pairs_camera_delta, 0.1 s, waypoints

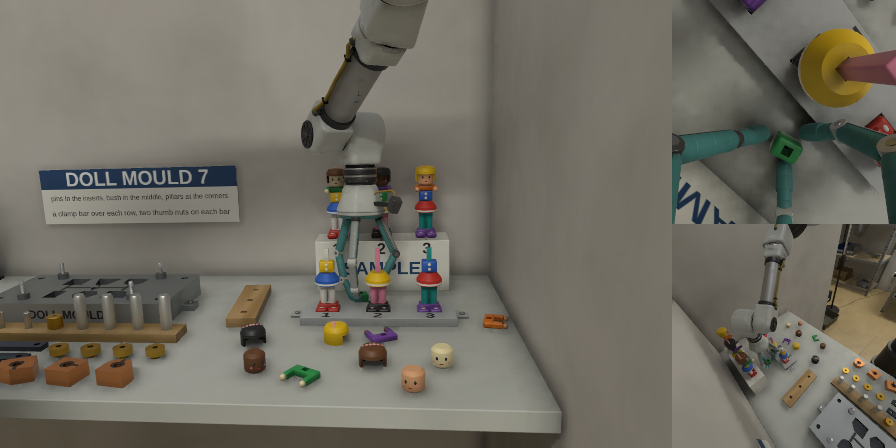R 48 131 1013, 2 99 11, -98 5 -21, 31, tips 0 -21 199, 19 11 200, -19 11 200. Base. Camera 344, -3 -98 -20

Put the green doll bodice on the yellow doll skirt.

position x=+0 y=+0 z=+0 grip=-4 thumb thumb_x=+0 thumb_y=+3 thumb_z=+0 index index_x=-3 index_y=-2 index_z=+0 middle middle_x=+3 middle_y=-2 middle_z=+0 | base forward=+0 left=+0 turn_left=+0.0
